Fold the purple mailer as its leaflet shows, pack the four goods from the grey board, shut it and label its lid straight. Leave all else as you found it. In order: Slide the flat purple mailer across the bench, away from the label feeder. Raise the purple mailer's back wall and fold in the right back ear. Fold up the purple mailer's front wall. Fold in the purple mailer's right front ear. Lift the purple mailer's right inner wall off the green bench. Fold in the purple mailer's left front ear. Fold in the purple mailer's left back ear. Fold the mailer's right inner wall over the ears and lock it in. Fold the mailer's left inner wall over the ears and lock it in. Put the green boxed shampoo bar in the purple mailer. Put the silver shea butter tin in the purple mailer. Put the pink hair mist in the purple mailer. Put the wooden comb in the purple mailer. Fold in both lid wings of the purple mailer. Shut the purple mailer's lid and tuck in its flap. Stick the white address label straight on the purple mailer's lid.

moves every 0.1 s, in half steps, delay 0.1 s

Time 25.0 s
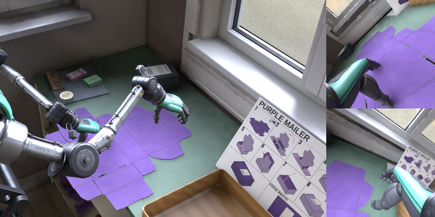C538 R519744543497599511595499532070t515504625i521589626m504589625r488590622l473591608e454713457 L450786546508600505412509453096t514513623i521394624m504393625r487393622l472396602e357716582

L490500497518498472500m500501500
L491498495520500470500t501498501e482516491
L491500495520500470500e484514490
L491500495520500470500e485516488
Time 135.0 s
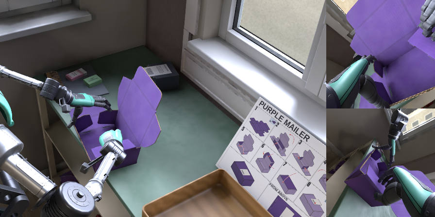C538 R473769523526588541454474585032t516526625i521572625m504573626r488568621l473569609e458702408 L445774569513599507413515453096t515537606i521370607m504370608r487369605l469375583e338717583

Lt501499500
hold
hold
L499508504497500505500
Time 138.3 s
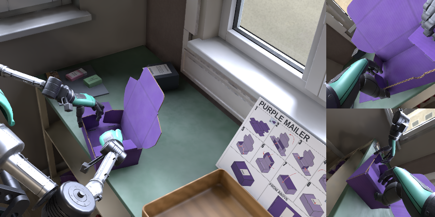C538 R473769523525588541454474585032t515526625i521573626m504573626r488568621l473569609e458702408 L445774569509600505413510452063t514495626i521422626m504412625r488413622l474418611e339717583

Lt500515498i500485499m500487500r500485500l499481492
Lt500507499
Lt500500501i500498500m500497500r500497500l499493497
Ll499497498
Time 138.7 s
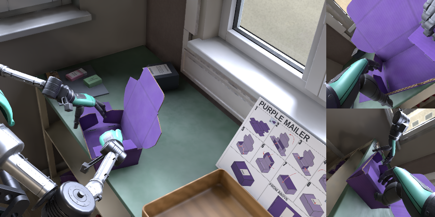C538 R473769523525588541454474585032t515526625i521573626m504573626r488568621l473569609e458702408 L445774569508600504413509452096t515514623i521395624m504395625r488393622l473398604e339717583

R499502502494500498500 Lt500498501
R497508503483500493500 Lt501498501i500499500
R497508503483500493500 Lt501498501
hold
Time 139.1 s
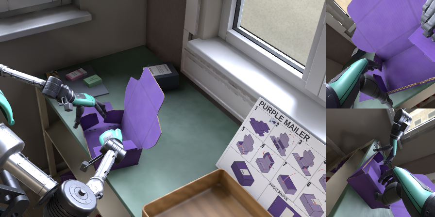C538 R473769524527589537453479586031t515526625i521573625m504573626r488568621l473569609e459701409 L445774569508600504413509452096t515512623i521395625m504394625r488393622l472396602e339717583

hold
R500500500502500501500
Lt500501500
R500502500500500500500
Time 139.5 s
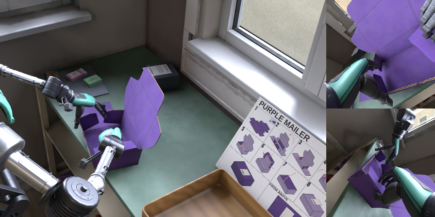C538 R472769524528590534453482586031t515526625i521573625m504573626r488568621l473569609e460700410 L445774569508600504413509452096t515511623i521395624m504394625r488393622l472396602e339717583

hold
hold
R501502502494500498500
R501504502490500497500 L498496499502500499500
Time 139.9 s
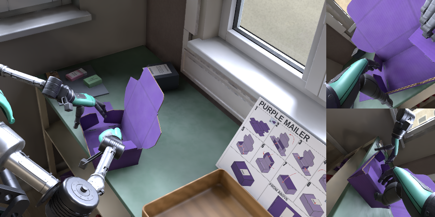C538 R472769524528590534453481586031t515526625i521572625m504573626r488568621l473569609e460700410 L445774569508600504413509452096t515512623i521395624m504394625r488393622l472396602e339717583

R501510502483500493500 L488476497507504489500
R499514502477500492500 L482458489512506478500
R502514501481500493500m500501500 L486462476514504473500
L497476458514500471500
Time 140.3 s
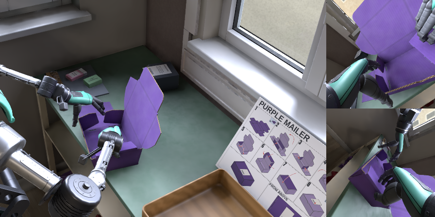C538 R472769524531591526452491588032t516526625i521573625m504573626r488568621l473569609e461700413 L444769568516598509413518454096t515512623i521395624m504394625r488393622l472396602e335716584

L510492439514498473500
L522504425513496476500
L532514418509494484500e533552440
L536522421505494489500e545546442
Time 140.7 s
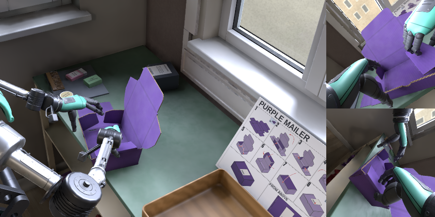C538 R472769525532592524452494588033t516525625i520572625m504574626r488568621l473569609e461700414 L445766557534592518419539456096t515512623i521395624m504394625r488393622l472396602e332722577

L534516449
L528510479
L527504499
L524502502
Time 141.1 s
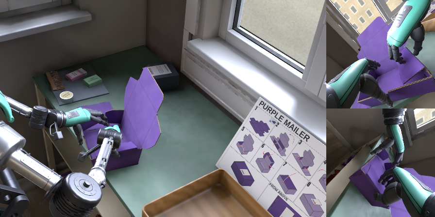C538 R472769524532592524452494588033t516525625i520573625m504574626r488568621l473569609e461700414 L452769545538590522422544455096t515512623i521395624m504394625r488393622l472396602e341729568

L526500505
L525498507
L517498507t501498501
hold
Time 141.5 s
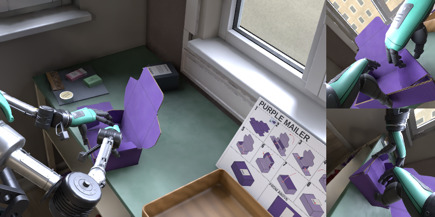C538 R472769524532592524452494588032t516525625i520572625m504574626r488568621l473569609e461700414 L457769546538590521422544455096t514514622i521395624m504394625r488393622l472396602e344729567

R503516497 Lt502496501
hold
Lt502497501i500501500m500503500r500503500l500499500
R502516499 Lt501499501i500507501m500508500r500508500l500503502
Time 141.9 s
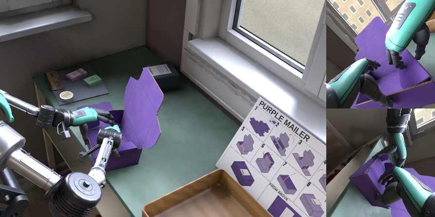C538 R472769524532592524452494588032t516525625i520572625m504574626r488568621l473569609e461700414 L457769546538590521422544455096t514514622i521395624m504394625r488393622l472396602e344729567

R502516501 Li500509501m500512500r500511500l500507504
R501516502 Li500511501m500512500r500511500l500507504
R501516502 L499496504i500512500m500512500r500511500l500505502
L482470514i500511500m500512500r500511500l501507503
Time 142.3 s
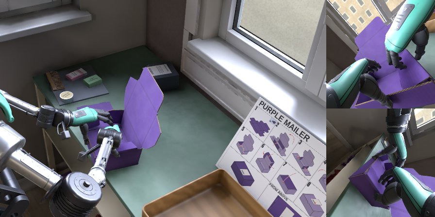C538 R472769525532592524452494588033t516524625i520571625m504574626r488568621l473569609e461700414 L457769546538590521422544456095t514515622i521405626m504406625r488405622l472401605e344729567

L464444528502502501500i500511500m500512500r500511500l501508503
L465436538503510503500i500512500m500512500r500512500l500510502
L480444544505520505500i500511500m500510500r500512500l500513501
L496466538506528508500i500505500m500505500r500505500l500512500e483448562
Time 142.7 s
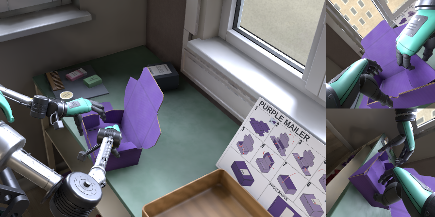C538 R472769525532592524452494588034t516523625i520571625m504574626r488568621l473569609e461701415 L452760551538590521421544458077t515513623i521420626m504421625r488419622l473412609e338726573

L504486530506532510500t500498501m501500500r500504500l500509500
L510498525508536510500t500490503i500504499m500501499
L510500525508536510500t500498501i500503500m500501500
L508500525508536510500t500496501i500502500
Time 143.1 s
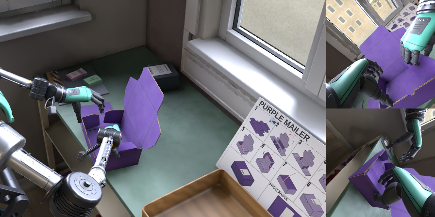C538 R472769525532592523452494588034t516523625i520571625m504574626r488568621l473569609e461701415 L452755557537591517411540479069t515510624i521426625m504426625r488427622l473424609e336715584

L508500525508538510500t500493500
L508500525508538508500t500488500m500501500
L508500525506536508500t500490500
L508500525506536510500t499491499
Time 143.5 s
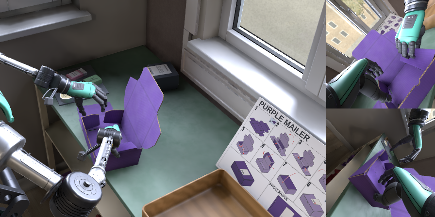C538 R472769525532592523452494588034t516523625i520571625m504574626r488568621l473569609e461701415 L453755562535593513406535506058t516500625i521428625m504427625r488427622l473425609e336706592

L510500525506536510500t499489500
L510500525508536510500t500488500
L508500525508536510500t500491500
L508500525506536510500t501487498i500506498m500503499e537430522
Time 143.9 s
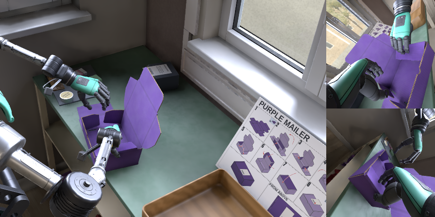C538 R472769525532592523452494588034t516523625i520571625m504574626r488568621l473569609e461701415 L454755567532594510409528532044t515487625i521428625m504428625r488427622l473425609e340694598

L508502525506536510500t500497500i501500500m500499500e541436517
L512502524508536510500t500496500i500501500m500501500
L513506520508538510500t499500501i500497501m500499501
L514506516506538510500
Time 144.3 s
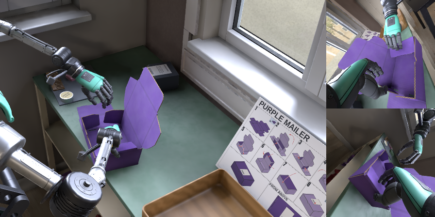C538 R472769525532592523452494588034t516523625i520571625m504574626r488568621l473569609e461701415 L456755572528596508419519555035t515479624i521430625m504428625r488427622l473425609e347683601

L513510514506538510500m500499500
L515512514508538508500i500499500
L515516512508538508500
L517518513508536508500
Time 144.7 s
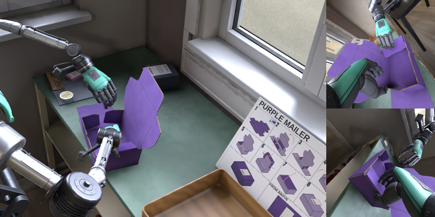C538 R472769525532592523452494588034t516523625i520571625m504574626r488568621l473569609e461701415 L458757575523597506435511575035t515478625i521428625m504428625r488427622l473425609e354686599

L517518515508536508500
L515518514508536510500e560502479
L515516512508534508500
L512508509505522505500
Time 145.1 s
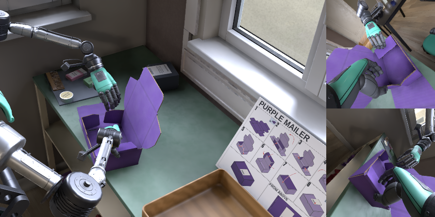C538 R472769525532592523452494588034t516523625i520571625m504574626r488568621l473569609e461701415 L461761578517598505460502591036t515478625i521428625m504428625r488427622l473425609e368688594

hold
L501502502
hold
hold
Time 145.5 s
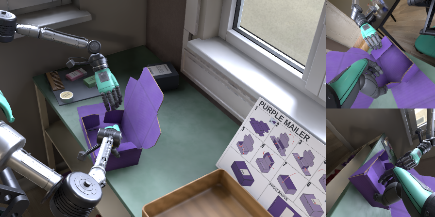C538 R472769525532592523452494588034t516523625i520571625m504574626r488568621l473569609e461701415 L462761579516598506466500594036t515478625i521428625m504428625r488427622l473425609e370688593

hold
L501538502t500494500i500505500m500505500r500506500l500505500
L501574504
L501586504t500494500i500505500m500505500r500506500l500505500
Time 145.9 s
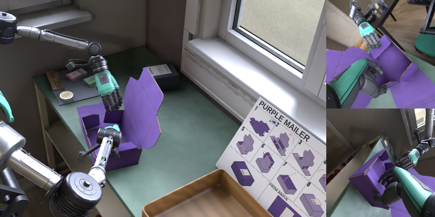C538 R472769525532592523452494588034t516523625i520571625m504574626r488568621l473569609e461701415 L462766579516599506466500594030t515476625i521430625m504430625r488430622l472428609e371689593

L503568503t500495500i500505500m500505500r500506500l500505500
L502540501t500495500i500505500m500505500r500506500l500505500
L502516501t500495500i500505500m500505500r500506500l500505500
L501502502t500495500i500505500m500505500r500506500l500505500
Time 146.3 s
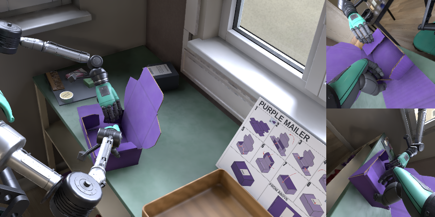C538 R472769525532592523452494588034t516523625i520571625m504574626r488568621l473569609e461701415 L462778579516599505466500594017t515469625i521436625m504436625r488438622l472434609e374697588

Lt500495500i500505500m500505500r500506500l500505500
Lt500494500i500505500m500505500r500506500l500505500
Lt500494500i500505500m500505500r500506500l500505500
Lt500494500i500505500m500505500l500505500
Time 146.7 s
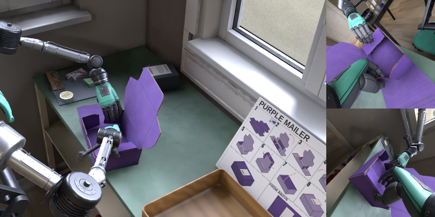C538 R472769525532592523452494588034t516523625i520571625m504574626r488568621l473569609e461701415 L462778579516598506466500594005t515463625i521442626m504443625r488445622l472440609e374697588

Lt500499499i500506500m500505500r500501499l500506500
Lt500496499i500502500m500501500r500503499l500506500
L502504501t501484494i499505497m500502498r500504498
L502508492503500497500t503472489i499509495m500504497r501504498l501502499
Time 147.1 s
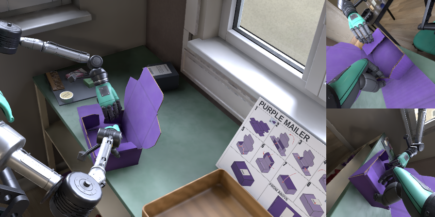C538 R472769525532592523452494588034t516523625i520571625m504574626r488568621l473569609e461701415 L462778579516598506466500594000t515461625i521447625m504446625r487446622l472446610e374697588

L503514482505500491500t504466484i499514493m500507496r501506498l501503499
L502518478504500486500t504470485i499516493m501508496r501505498e481504509
L500526475504500486500i499518492l501501500
L496534482i498519491l500501500
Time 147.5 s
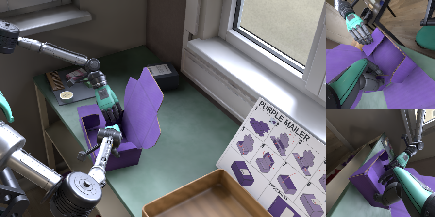C538 R472769525532592523452494588034t516523625i520571625m504574626r488568621l473569609e461701415 L463779576524597509465500594000t516457624i521444626m504447625r488449621l473449609e372697589

L493544488t503470485i497517493m500506497
L490546491
L488544493501504504500
hold
